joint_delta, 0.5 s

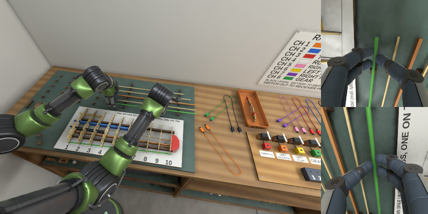R joints 15 21 92 21 -69 154, 666 -336 53, 14 3 -99, -97 -20 -14, 2, tips 0 -10 145, 12 9 147, -12 9 147. L joints -35 32 77 -28 -80 -136, 618 -90 53, 0 0 -100, 98 19 0, 2, tips 0 10 145, 12 -9 148, -12 -9 146. Torso joints 619. Base. Camera 224 -458 650, 59 17 -79, 33 -94 4

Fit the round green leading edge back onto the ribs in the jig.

R509432663511427522498t500505498i500497499m500495498 L468433675471404476498t500495498i500506497m500503499 B500500500
